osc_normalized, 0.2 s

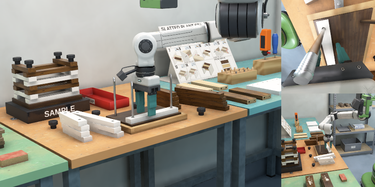R 716 52 854, 0 0 -100, 99 12 0, 48. Base. Camera -577 856 1280, 83 -50 -23, -52 -85 -3

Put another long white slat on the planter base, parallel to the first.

[0.002, 0.002, 0.226, 0.000, 0.003, -0.007, -0.02, 0.000, 0.000, 0.000]
